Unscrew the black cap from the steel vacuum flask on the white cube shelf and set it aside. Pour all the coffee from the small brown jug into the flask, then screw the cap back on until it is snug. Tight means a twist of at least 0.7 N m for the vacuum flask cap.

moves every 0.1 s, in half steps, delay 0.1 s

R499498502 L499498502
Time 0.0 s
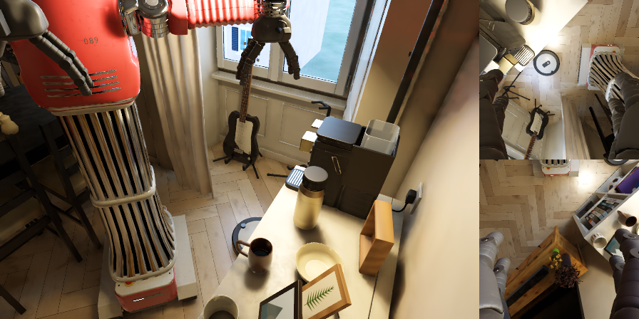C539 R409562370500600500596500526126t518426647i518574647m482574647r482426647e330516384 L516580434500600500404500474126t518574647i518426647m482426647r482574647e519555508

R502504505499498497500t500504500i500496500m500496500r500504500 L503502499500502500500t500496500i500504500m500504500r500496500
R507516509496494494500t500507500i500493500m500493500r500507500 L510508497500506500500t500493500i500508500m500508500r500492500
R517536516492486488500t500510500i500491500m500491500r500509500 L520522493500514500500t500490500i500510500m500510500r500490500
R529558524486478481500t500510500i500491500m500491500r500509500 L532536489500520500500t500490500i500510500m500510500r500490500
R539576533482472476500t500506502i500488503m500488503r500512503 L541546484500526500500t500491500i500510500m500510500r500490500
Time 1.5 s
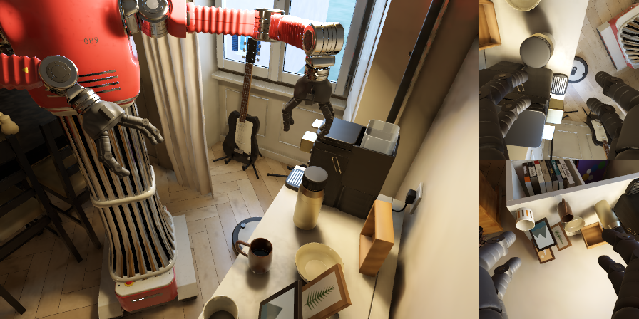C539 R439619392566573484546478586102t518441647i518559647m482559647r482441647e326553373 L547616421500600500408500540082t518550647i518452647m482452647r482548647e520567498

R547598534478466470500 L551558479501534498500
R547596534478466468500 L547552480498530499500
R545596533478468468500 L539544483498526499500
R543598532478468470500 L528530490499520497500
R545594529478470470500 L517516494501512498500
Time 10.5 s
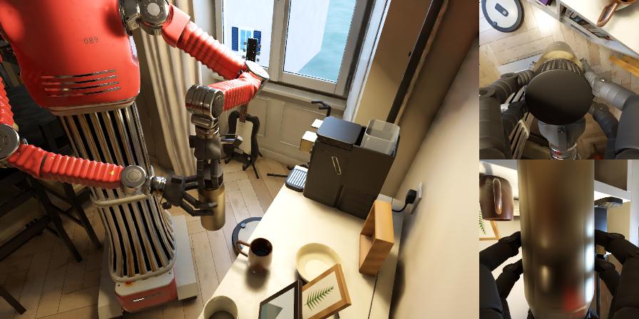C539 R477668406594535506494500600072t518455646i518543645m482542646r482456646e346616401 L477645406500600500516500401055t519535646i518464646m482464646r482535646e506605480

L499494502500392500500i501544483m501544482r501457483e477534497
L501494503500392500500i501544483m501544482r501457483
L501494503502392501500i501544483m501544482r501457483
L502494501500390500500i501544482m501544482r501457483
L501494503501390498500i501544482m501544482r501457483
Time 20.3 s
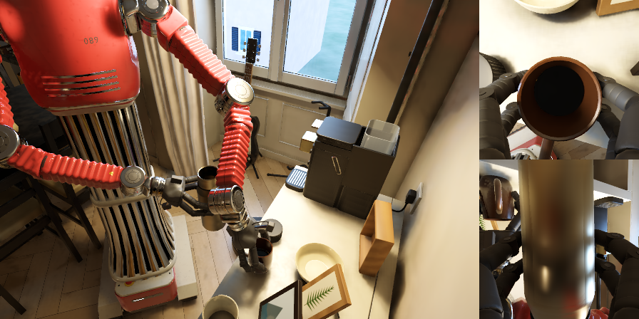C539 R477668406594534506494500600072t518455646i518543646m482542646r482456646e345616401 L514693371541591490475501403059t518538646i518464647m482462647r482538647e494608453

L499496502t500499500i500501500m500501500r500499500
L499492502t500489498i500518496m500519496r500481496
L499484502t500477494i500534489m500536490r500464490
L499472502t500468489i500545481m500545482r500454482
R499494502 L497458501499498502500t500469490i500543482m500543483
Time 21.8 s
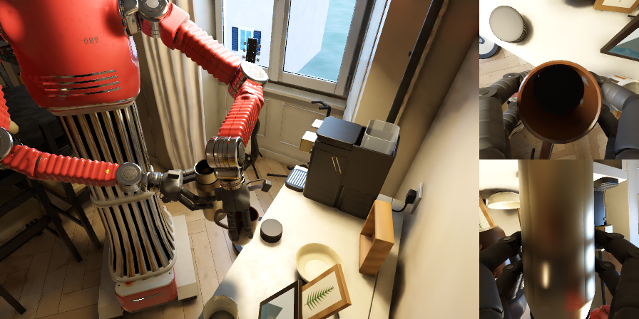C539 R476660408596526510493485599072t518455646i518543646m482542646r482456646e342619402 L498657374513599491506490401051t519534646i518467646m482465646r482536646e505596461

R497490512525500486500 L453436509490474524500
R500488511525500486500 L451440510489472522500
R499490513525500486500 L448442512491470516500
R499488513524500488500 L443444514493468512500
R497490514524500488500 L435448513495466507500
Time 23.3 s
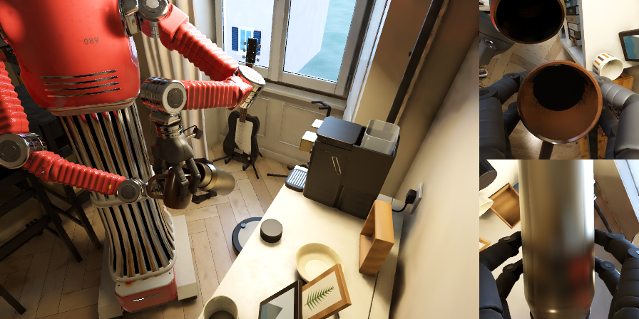C539 R476655414599494516484442580072t518455646i518543646m482542646r482456646e342630417 L460632380504598483573485434051t519534646i518467646m482465646r482536646e501599455

hold
L500496504497500503500
L501498507494500504500
L505500515489500506500
L506500517484502509500
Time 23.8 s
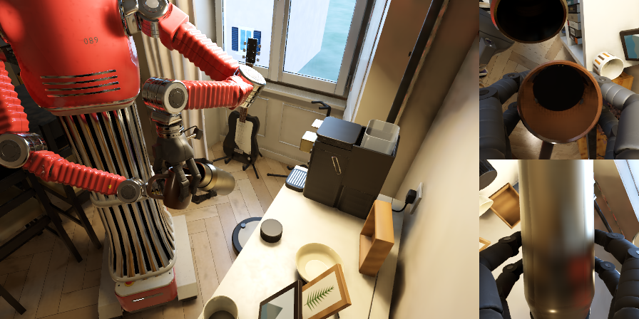C539 R476655414599494516484442580072t518455646i518543646m482542646r482456646e342630417 L460633381502598480573485434051t519534646i518467646m482465646r482536646e503599459

L509502521481502510500
L511504522478500511500
L508504523478500513500
L507502520478502513500
L506498517478502513500
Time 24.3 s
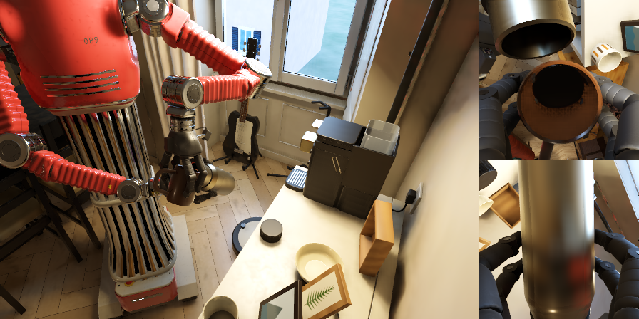C539 R476655414599494516484442580072t518455646i518543646m482542646r482456646e342630417 L462635385492592462575480437051t519534646i518467646m482465646r482536646e509598477

L506494513478500513500t499468489i500545481m500545481r500454481
L504492510478500511500
R499498502 L503492510478500511500
R497498501497500501500 L501492507478500511500
R498498499497500503500 L501492507478500511500
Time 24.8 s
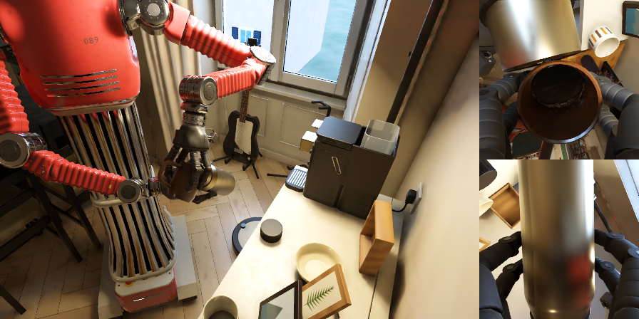C539 R476656414599494516484442580072t518455646i518543646m482542646r482456646e342630417 L463634387483582445577476441051t519534646i518467646m482465646r482536646e513593492

R497500497494500504500 L503492508478500511500
R495502496490500504500 L503490508478500511500
R494502493487500506500 L501490507478500511500
R495500491489500506500 L500490506478500511500
R495500491489500506500 L500492504478500511500
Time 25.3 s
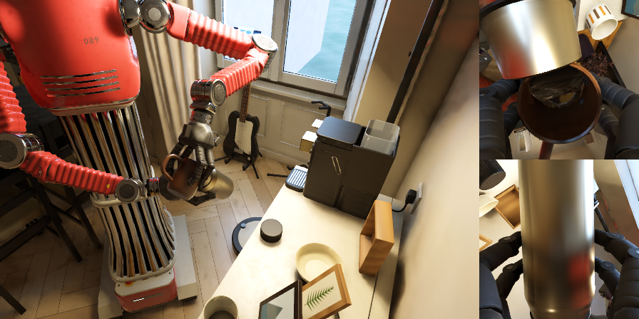C539 R475657412599500516486449585072t518455646i518543646m482542646r482456646e340629413 L463632388476567430579473446051t519534646i518467646m482465646r482536646e515587503

R494502493487500506500 L502492505478500511500
R494502493487500506500 L502490505478500511500
R495502491489500506500 L500490506478500511500
R497500492489500506500 L500490506478500511500
R495502491487500506500 L501490507478500511500
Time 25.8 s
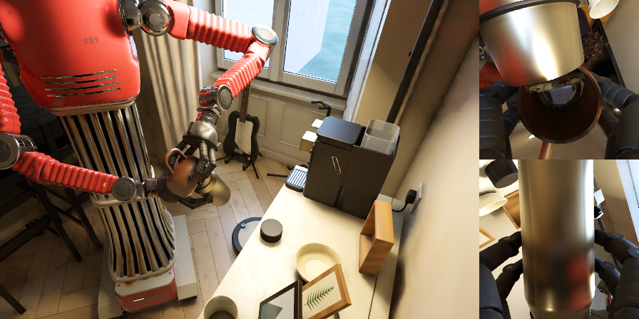C539 R474659410599507515489457590072t518455646i518543646m482542646r482456646e339626410 L464630389470550419582470451051t519534646i518467646m482465646r482536646e515584511

R495500491487500506500 L501490507478500511500
R493500491487500506500 L501492507478500511500e478538534
R493500491487500506500 L501492507476500512500e473546536
R493500491486500507500 L503492508473500513500
R494498489484500509500 L503490510471500514500
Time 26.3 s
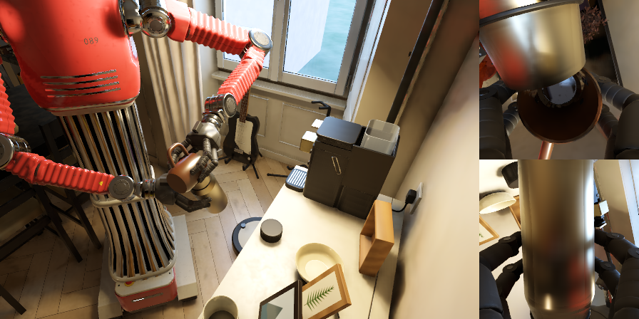C539 R473660407598515514491468594072t518455646i518543646m482542646r482456646e337624405 L464628390465529411585470457051t519534646i518467646m482465646r482536646e510592519

R492500488482500508500 L504490510471500514500
R491500486481500510500 L504490510468498515500e484522513
R493500486483500510500 L504492512470498516500e487518506
R494496489484500507500 L504492510473500513500e488518502
R495498491487500506500 L503494510478500511500e491518501
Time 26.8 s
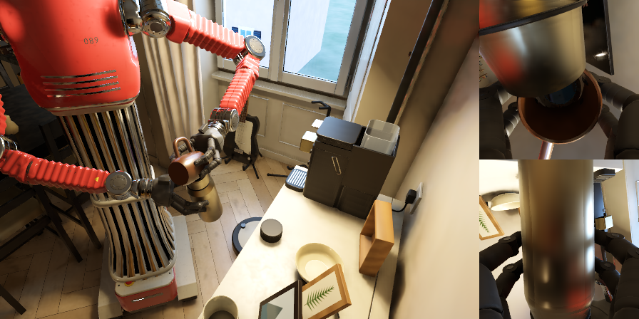C539 R471661403596525511494482598072t518455646i518543646m482542646r482456646e337618399 L466625392464499407589471466051t519534646i518467646m482465646r482536646e506598522

R495496496492500503500 L501494507486500507500e494514500
R497494497497500503500
R498496499 L499496502497500501500
L499496502
hold
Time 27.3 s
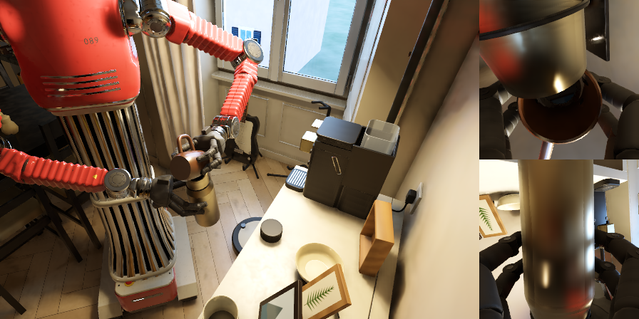C539 R470662402596528509494487599072t518455646i518543646m482542646r482456646e337616397 L466624393464489407591472468051t519534646i518467646m482465646r482536646e504600522

hold
hold
hold
hold
hold
